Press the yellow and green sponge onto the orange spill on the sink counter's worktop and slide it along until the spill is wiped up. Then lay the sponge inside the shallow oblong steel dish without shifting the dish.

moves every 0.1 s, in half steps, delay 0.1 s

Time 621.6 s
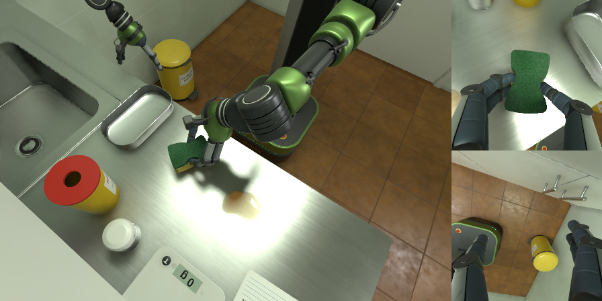C563 R428660419496600497403497522126t500425646i512574647m488574647e488585466 L487626314452585479460500592037t500527644i512473646m488472646e578569375

L565480443500456500500t500498500i500502500
L574494435500454500500t500498500i500501500m500502500
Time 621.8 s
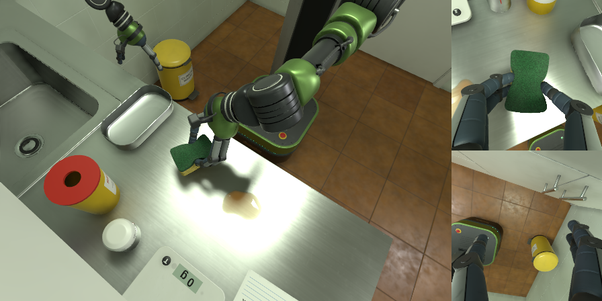C563 R428660419496600497403497522126t500425646i512574647m488574647e488585466 L490622311454585473449500586040t500529645i512473646m488472646e581573377

L577500432500454500500t500498500
L576508434500454500500
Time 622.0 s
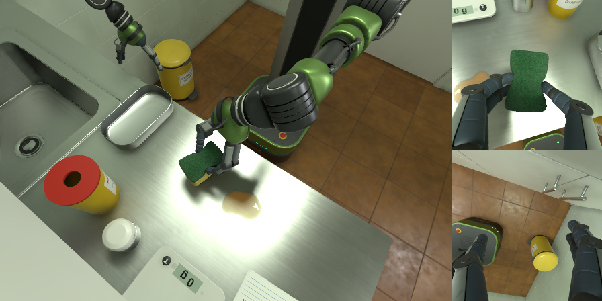C563 R428660419496600497403497522126t500425646i512574647m488574647e488585466 L496621306459585467438500578042t500530645i512472647m488471647e584576378

L565512443500460500500t500498500i500502500m500503500
L548516459498470499500
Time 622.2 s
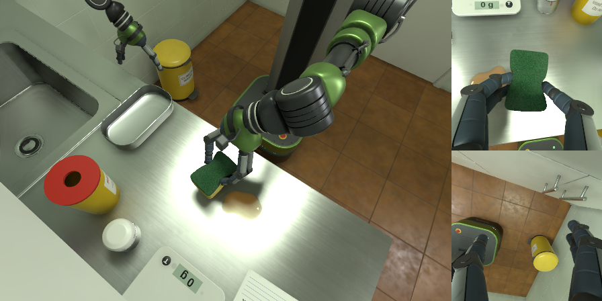C563 R428660419496600497403497522126t500425646i512574647m488574647e488585466 L503622299464585462428500569044t500531646i512471647m488470647e588578378

L530512475498480501500i500502500
L515508490m500503499
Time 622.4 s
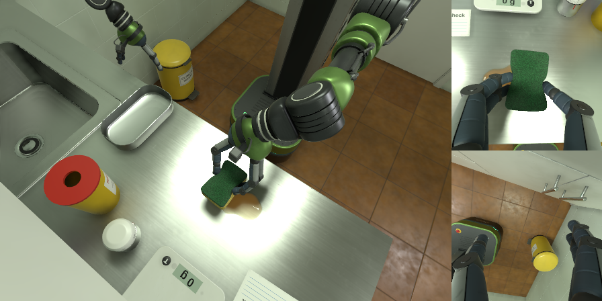C563 R428660419496600497403497522126t500425646i512574647m488574647e488585466 L508623295468585459421500561045t500532646i512471647m488469647e589579379

hold
hold
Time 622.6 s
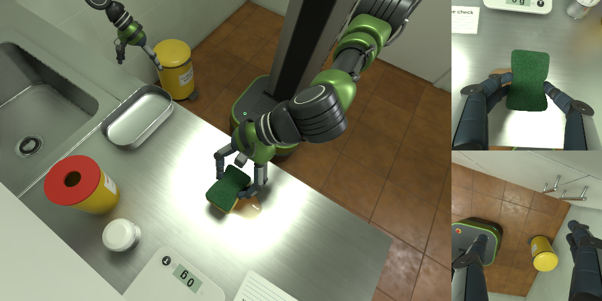C563 R428660419496600497403497522126t500425646i512574647m488574647e488585466 L509625294469585457419500558046t500532646i512470647m488469647e590579379

Li500502499
hold
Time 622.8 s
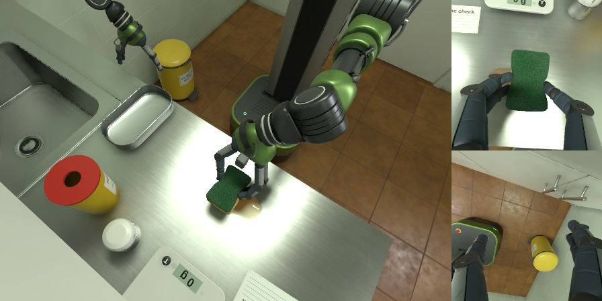C563 R428660419496600497403497522126t500425646i512574647m488574647e488585466 L509625294469585457418500558046t500532646i512470647m488469647e590580379

L502506501
L502518501
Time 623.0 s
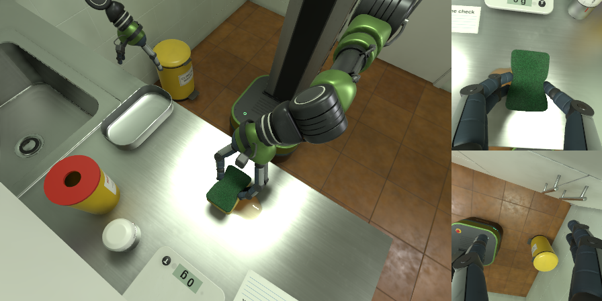C563 R428660419496600497403497522126t500425646i512574647m488574647e488585466 L509625294469585457418500558046t500532646i512470647m488469647e590580379

L502528501
L501532502
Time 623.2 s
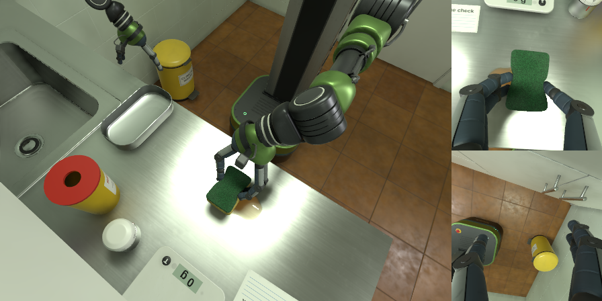C563 R428660419496600497403497522126t500425646i512574647m488574647e488585466 L509626293469585457418500558046t500532646i512470647m488469647e590580379

L509530498
L519524491
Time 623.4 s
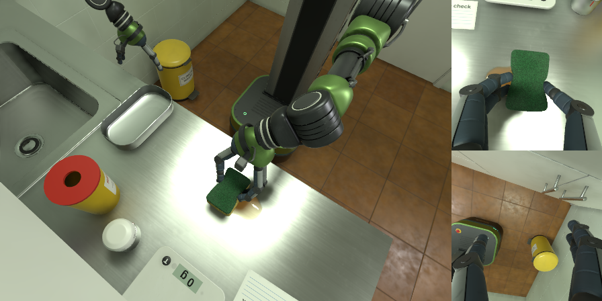C563 R428660419496600497403497522126t500425646i512574647m488574647e488585466 L509629293469585457418500558046t500532646i512470647m488469647e590579379

L532514482
L542506474
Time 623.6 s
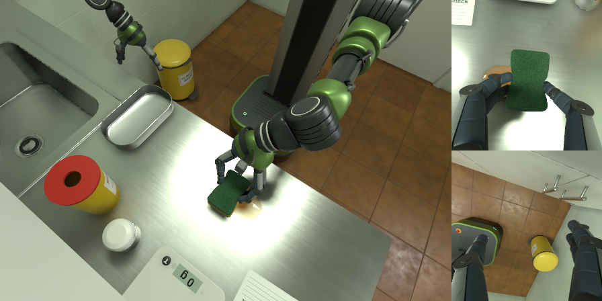C563 R428660419496600497403497522126t500425646i512574647m488574647e488585466 L510631293469585457418500558046t500533646i512470647m488469647e591579379

L548504470
L550502468
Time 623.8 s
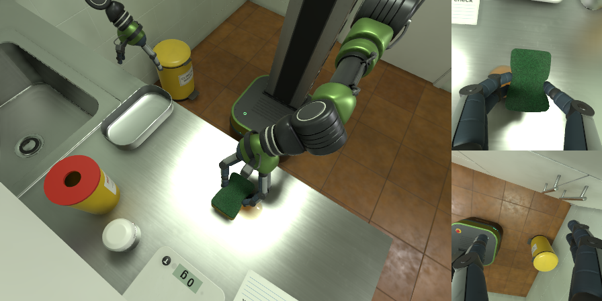C563 R428660419496600497403497522126t500425646i512574647m488574647e488585466 L513632291469584456418500558046t500533646i512470647m488469647e592579378

L551502466
L550502468
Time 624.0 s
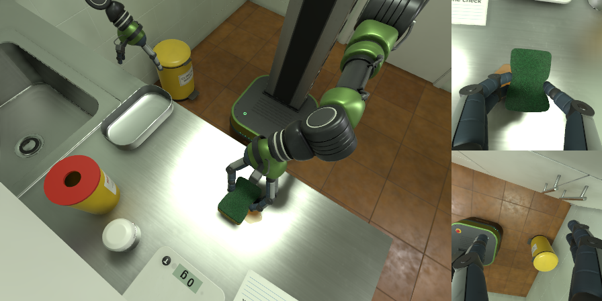C563 R428660419496600497403497522126t500425646i512574647m488574647e488584466 L517632288469584457418500558046t500533646i512470647m488469647e593579376

L544500477501500498500
L531500492
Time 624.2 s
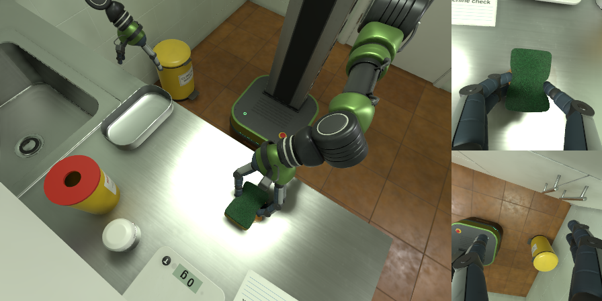C563 R428660419496600497403497522126t500425646i512574647m488574647e488584466 L520632286469585457418499558046t500533646i512470647m488469647e595579375

L510500509
L485502523
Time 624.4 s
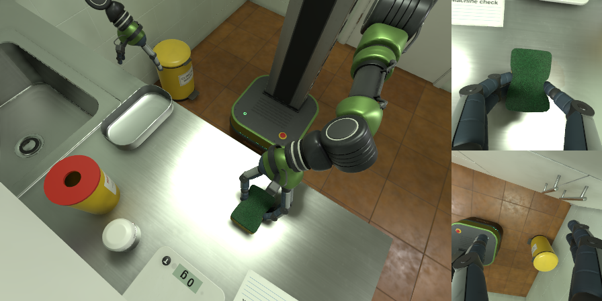C563 R428660419496600497403497522126t500425646i512574647m488574647e488584466 L524632284469585457418500558046t500533646i512470647m488469647e596579374

L468502533
L456502538
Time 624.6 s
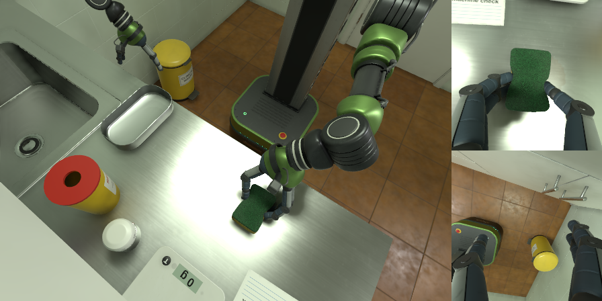C563 R428660419496600497403497522126t500425646i512574647m488574647e488585466 L524632285469585457418500558047t500533646i512470647m488469647e596579375

L455500537
L453500537
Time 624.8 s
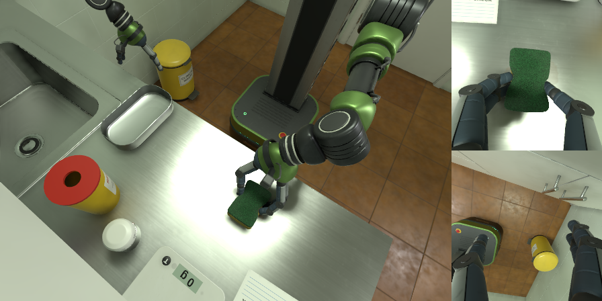C563 R428660419496600497403496522126t500425646i512574647m488574647e488585466 L520632288470585457418500558047t500533646i512469647m488469647e595580377

L456500533
R502498501 L461500531
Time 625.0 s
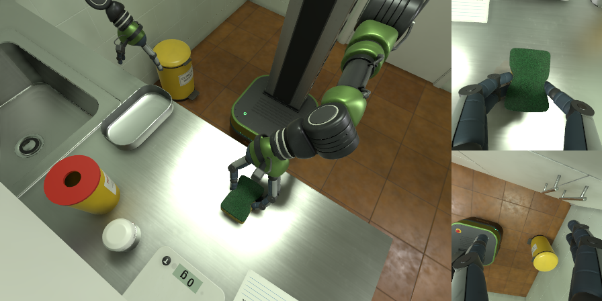C563 R428660419496600497403497522126t500425646i512574647m488574647e488585466 L516632290470585456418500558047t500533646i512469647m488469647e593580378

L473500524
L483500516
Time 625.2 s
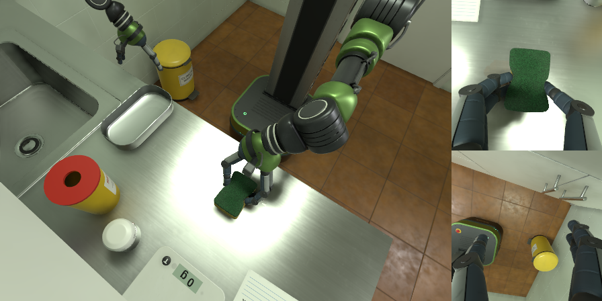C563 R428660419496600497403497522126t500425646i512574647m488574647e488585466 L513632293470585457418500558047t500533646i512469647m488469647e592580379

hold
hold
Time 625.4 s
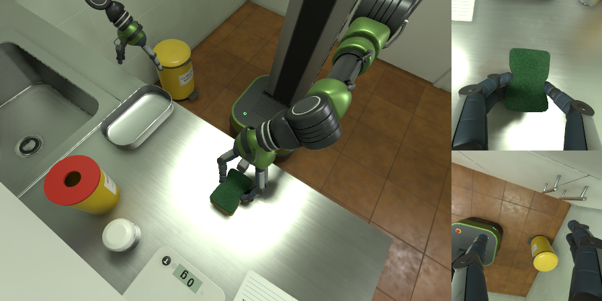C563 R428660419496600497403497522126t500425646i512574647m488574647e488585466 L511632294470585457418500558047t500533646i512469647m488469647e591581380

hold
hold
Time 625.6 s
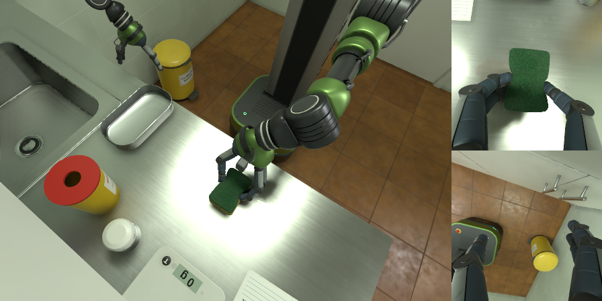C563 R428660419496600497403497522126t500425646i512574647m488574647e488585466 L510632295470585457418500558047t500533646i512469647m488469647e591581380

L501490502
L501474504
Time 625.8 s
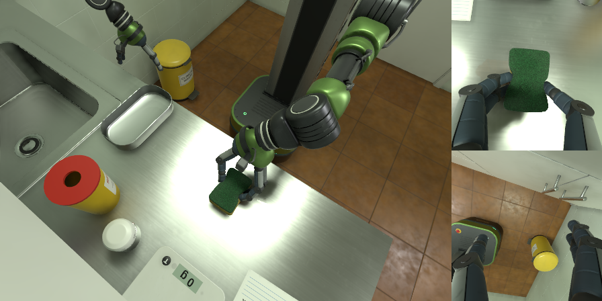C563 R428660419496600497403497522126t500425646i512574647m488574647e488585466 L510632295470585457418500558047t500533646i512469647m488469647e591581380

L493448511502500501500
L480424519502500499500
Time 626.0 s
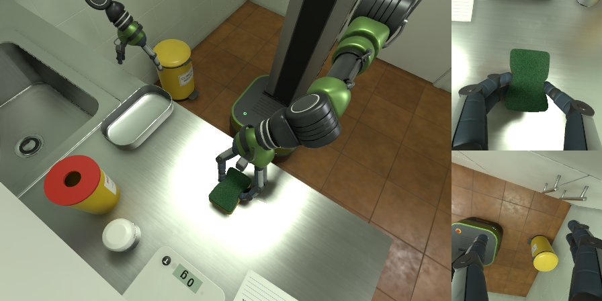C563 R428660419496600497403497522126t500425646i512574647m488574647e488585466 L510631295470585457418500558047t500533646i512469647m488469647e591581380

L461414537505500497500
L443420555508500494500
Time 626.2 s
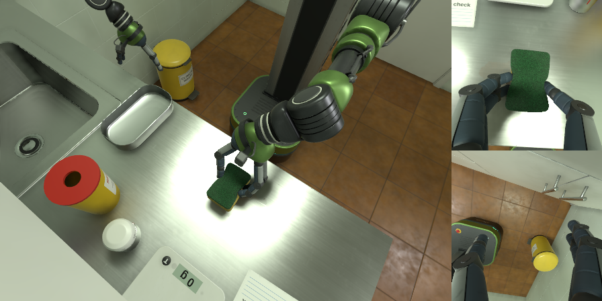C563 R428660419496600497403497522126t500425646i512574647m488574647e488585466 L509625296470585458418500558047t500533646i512469647m488469647e591581381

L427446571508500494500
L413472582508500494500
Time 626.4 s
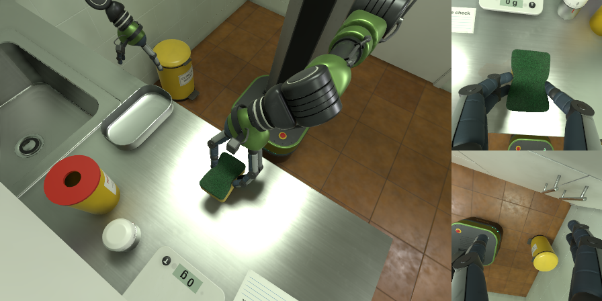C563 R428660419496600497403497522126t500425646i512574647m488574647e488585466 L505618300471587459418500558047t500533646i512469647m488469647e588580381

L408492587507500496500
L407498589507498496500
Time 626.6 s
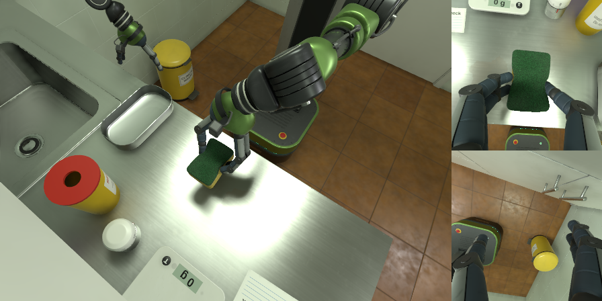C563 R428660419496600497403497522126t500425646i512574647m488574647e488585466 L497615307473588461418500558047t500533646i512469647m488469647e584579383

L407500589507498496500
L407500591507500496500
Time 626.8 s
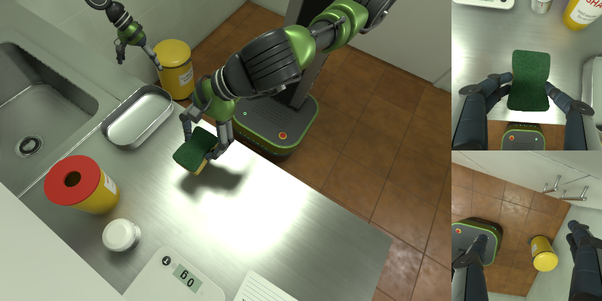C563 R428660419496600497403497522126t500425646i512574647m488574647e488585466 L489615314474589463418500557047t500533646i512469647m488469647e580577385

L407500589507500496500
L407498589507500496500
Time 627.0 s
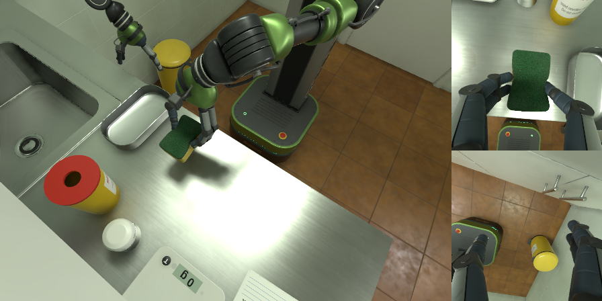C563 R428660419496600497403497522126t500425646i512574647m488574647e488585466 L481615322476591465418500557047t500533646i512469647m488469647e575576387

L409500589507500496500
L409498589507500496500
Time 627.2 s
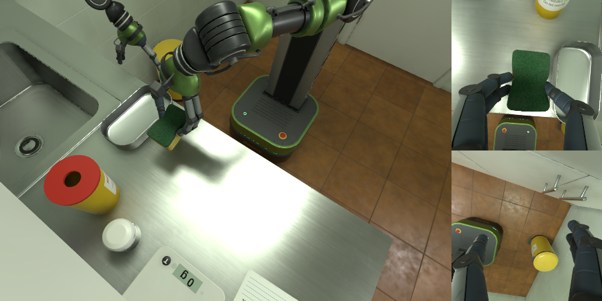C563 R428660419496600497403497522126t500425646i512574647m488574647e488585466 L473616330477592467418500557047t500533646i512469647m488469647e570573389

L415498583507500496500
L424498574507500498500
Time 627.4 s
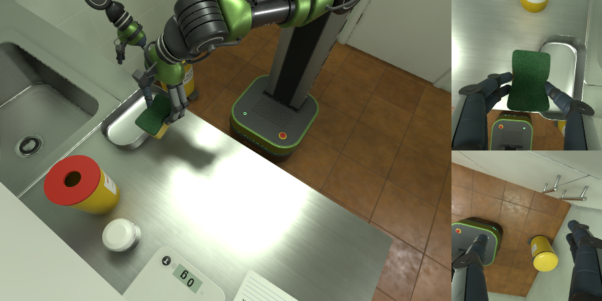C563 R428660419496600497403497522126t500425646i512574647m488574647e488585466 L464616337479593469418500557047t500533646i512469647m488469647e564569391

L443498557505500497500
L462498539
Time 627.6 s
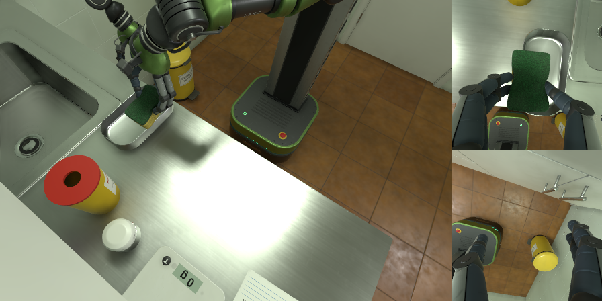C563 R428660419496600497403497522126t500425646i512574647m488574647e488585466 L457616344480594471418500557047t500533646i512469647m488469647e559564392

L482498522502500501500
hold
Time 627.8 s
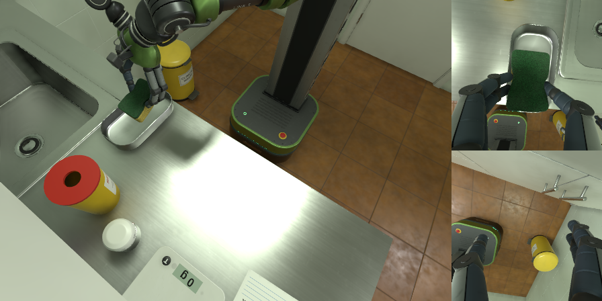C563 R428660419496600497403497522126t500425646i512574647m488574647e488585466 L453616348481594472418500557047t500533646i512469647m488469647e555561393

hold
L504496501
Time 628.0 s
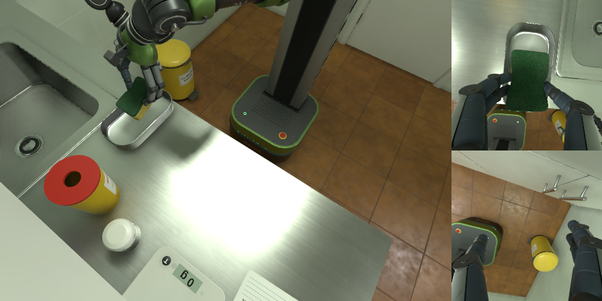C563 R428660419496600497403497522126t500425646i512574647m488574647e488585466 L452616349481594472418500557047t500533646i512469647m488469647e555560394

hold
hold
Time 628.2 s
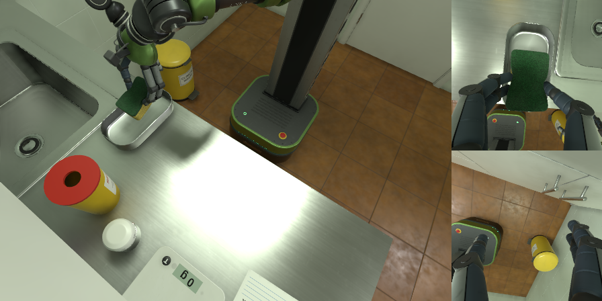C563 R428660419496600497403497522126t500425646i512574647m488574647e488585466 L452616349481594472418500557047t500533646i512469647m488469647e555560394

hold
hold
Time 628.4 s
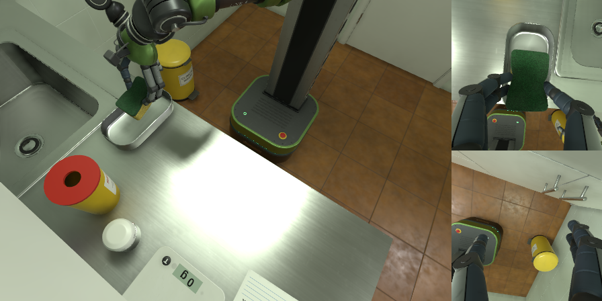C563 R428660419496600497403497522126t500425646i512574647m488574647e488585466 L452616349481594472418500557047t500533646i512469647m488469647e555560394

L504496499
hold
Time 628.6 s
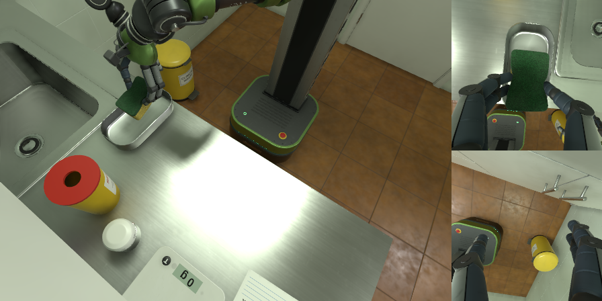C563 R428660419496600497403497522126t500425646i512574647m488574647e488585466 L452616349481594472418500557047t500533646i512469647m488469647e555560394

hold
hold
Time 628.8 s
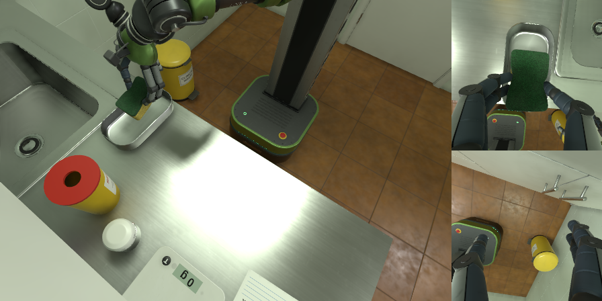C563 R428660419496600497403497522126t500425646i512574647m488574647e488585466 L452616349481594472418500557047t500533646i512469647m488469647e555560394

L504508501
L504518501500502500500
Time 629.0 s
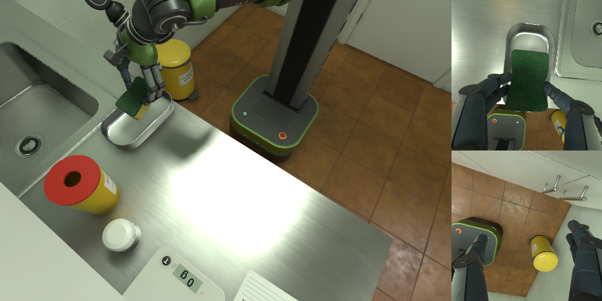C563 R428660419496600497403497522126t500425646i512574647m488574647e488585466 L452616349481594472418500557047t500533646i512469647m488469647e555560394

L504534501
L502542499500502500500
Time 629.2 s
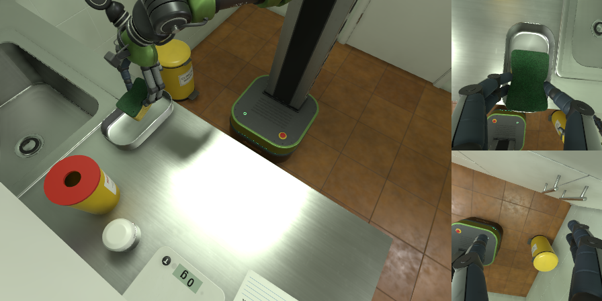C563 R428660419496600497403497522126t500425646i512574647m488574647e488585466 L452617349481594472418500557047t500533646i512469647m488469647e555560393

L504542501
L504534501
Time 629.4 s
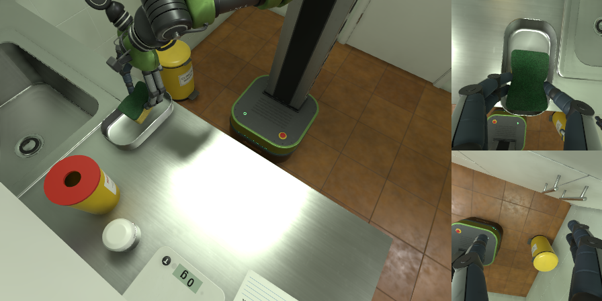C563 R428660419496600497403497522126t500425646i512574647m488574647e488585466 L451621349480594473418500558047t500533646i512469647m488469647e554559393

L504524501
L504516501
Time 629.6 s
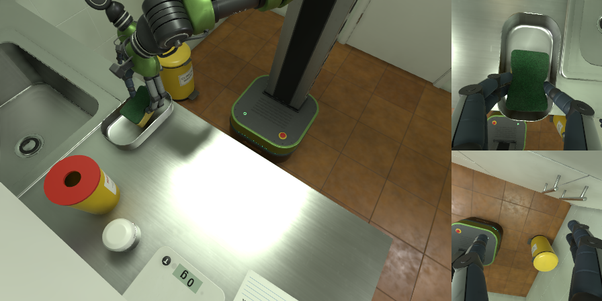C563 R428660419496600497403497522126t500425646i512574647m488574647e488585466 L452624349481594473418500558047t500533646i512469647m488469647e554558393

L506510502
hold
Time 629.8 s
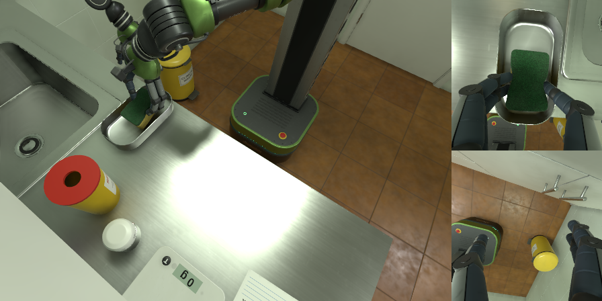C563 R428660419496600497403497522126t500425646i512574647m488574647e488585466 L451626349480594473418500558047t500533646i512469647m488469647e553557392

hold
hold
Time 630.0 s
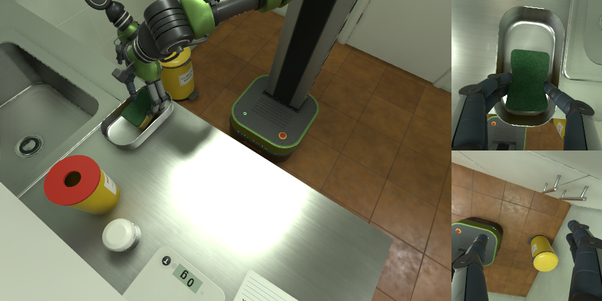C563 R428660419496600497403497522126t500425646i512574647m488574647e488585466 L451627349480594473418500558047t500533646i512469647m488469647e553557392

hold
hold
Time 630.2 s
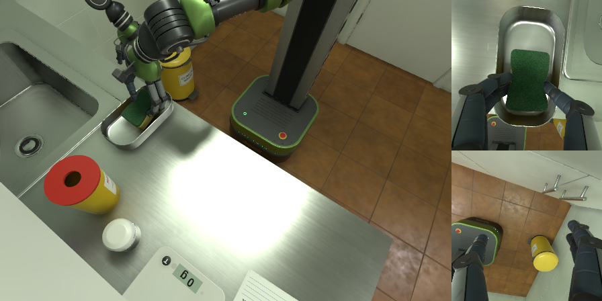C563 R428660419496600497403497522126t500425646i512574647m488574647e488585466 L451627349480594473418500558047t500533646i512469647m488469647e553557392

hold
L505496504
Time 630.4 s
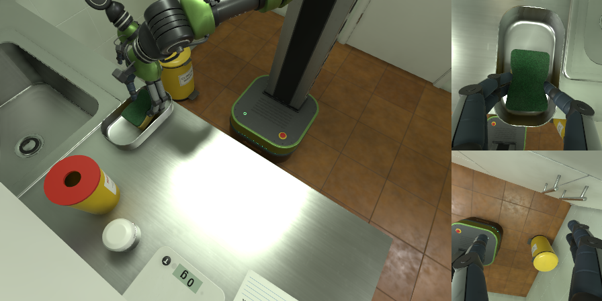C563 R428660419496600497403497522126t500425646i512574647m488574647e488585466 L451627349480594473418500558047t500533646i512469647m488469647e553557392

hold
hold
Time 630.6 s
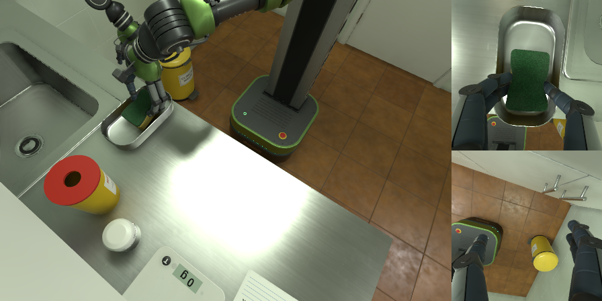C563 R428660419496600497403497522126t500425646i512574647m488574647e488585466 L451627349480594473418500558047t500533646i512469647m488469647e553557392

hold
Lt500497499i500503500
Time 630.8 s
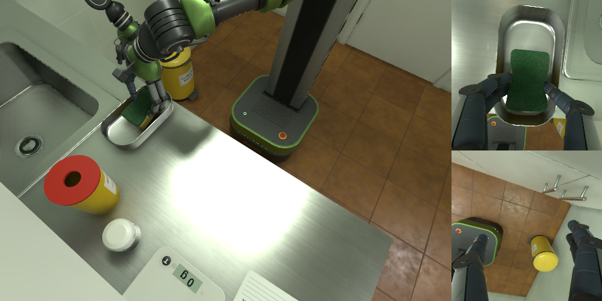C563 R428660419496600497403497522126t500425646i512574647m488574647e488585466 L451627349480594473418500558047t500533646i512469647m488469647e553557393

Lt500500499i500499500m500501500
Lt500506500i500494500m500494500
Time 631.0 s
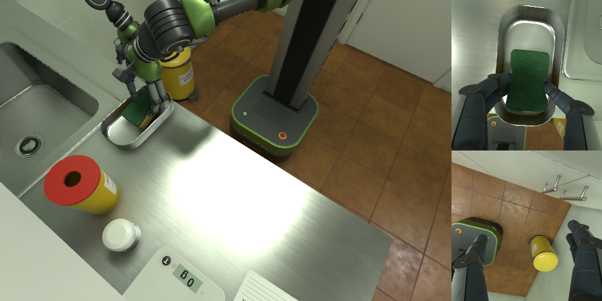C563 R428660419496600497403497522126t500425646i512574647m488574647e488585466 L451627349480594473418500558047t500533646i512469647m488469647e553557393

Lt500509500i500490500m500491500
Lt500508500i500491500m500491500
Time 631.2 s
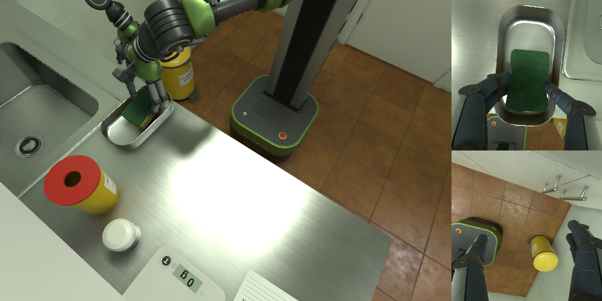C563 R428660419496600497403497522126t500425646i512574647m488574647e488585466 L451627349480594473418500558052t500536646i512467647m488467647e553557393

Lt500506500i500493500m500493500
Lt500502500i500497500m500497500
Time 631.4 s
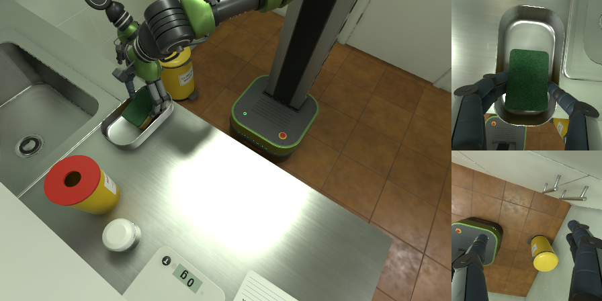C563 R428660419496600497403497522126t500425646i512574647m488574647e488585466 L451627349480594473418500558063t500541646i512461647m488461647e553557393

hold
L506496502
